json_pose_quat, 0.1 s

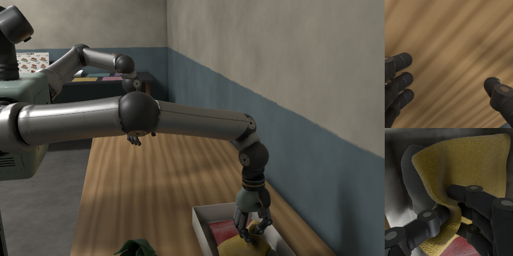R 702 -310 107, 4 0 -100, -100 2 -4, 6, tips 0 -8 143, 23 7 144, 0 15 147, -23 7 145. L 457 330 199, 17 0 -98, 81 57 14, 79, tips 0 49 145, 23 -48 147, 0 -48 147, -23 -48 147. Base. Camera 367 -1116 674, 19 94 -29, 98 -20 0
{"right": {"position": [0.702, -0.310, 0.107], "rotation": [0.015, -0.700, 0.714, -0.014], "gripper": 0.006, "thumb": [0.000, -0.008, 0.143], "index": [0.023, 0.007, 0.144], "middle": [0.000, 0.015, 0.147], "ring": [-0.023, 0.007, 0.145]}, "left": {"position": [0.457, 0.330, 0.199], "rotation": [0.078, 0.464, 0.882, 0.041], "gripper": 0.079, "thumb": [0.000, 0.049, 0.145], "index": [0.023, -0.048, 0.147], "middle": [0.000, -0.048, 0.147], "ring": [-0.023, -0.048, 0.147]}, "base": [0.000, 0.000, 0.000]}

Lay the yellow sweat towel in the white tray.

{"right": {"position": [0.717, -0.311, 0.089], "rotation": [0.036, -0.699, 0.713, -0.036], "gripper": 0.000, "thumb": [0.000, 0.003, 0.138], "index": [0.023, 0.004, 0.143], "middle": [0.000, 0.003, 0.143], "ring": [-0.023, 0.004, 0.143]}, "left": {"gripper": 0.080}}
